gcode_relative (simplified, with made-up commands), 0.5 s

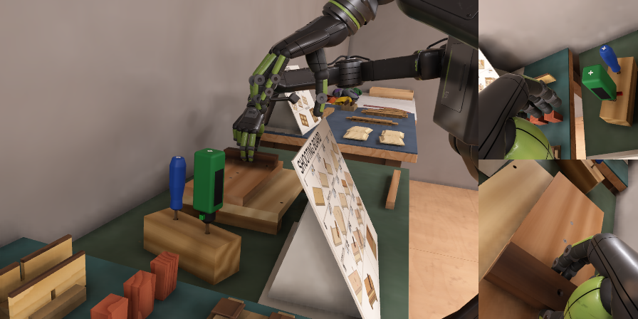R 572 -121 100, 3 -1 -100, 17 99 0, 34, tips 15 19 124, 24 68 125, 6 68 125, -10 43 56, -22 42 51. L 440 397 321, 1 -1 -100, -98 -20 0, 72, tips 15 -3 125, 21 -91 126, 4 -90 125, -12 -91 122, -28 -93 108. Base. Camera 398 1058 408, 17 -95 -26, -98 -19 7

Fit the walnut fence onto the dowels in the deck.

T1 G91 G1 X1.2 Y-0.2 Z9.3 A0.0 B0.0 C0.0 S19.4
T2 G91 G1 X1.0 Y0.1 Z-0.5 A0.0 B0.0 C0.0 S72.4
